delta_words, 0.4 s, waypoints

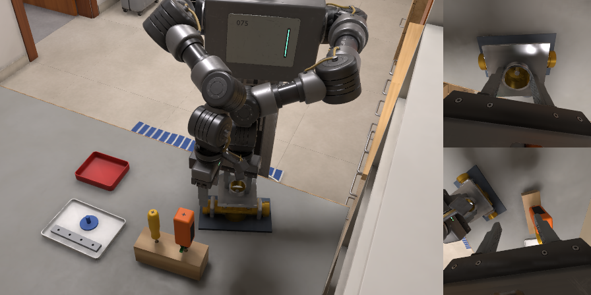R -3 826 719, 0 100 -1, -32 0 -95, 64. L 79 966 861, 0 100 -1, -96 0 29, 52. Base. Camera 1094, 2 69 73, 100 -3 0

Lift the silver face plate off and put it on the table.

R down 1 near 1 L right 2 up 33 near 2 tipaway 0 close 12
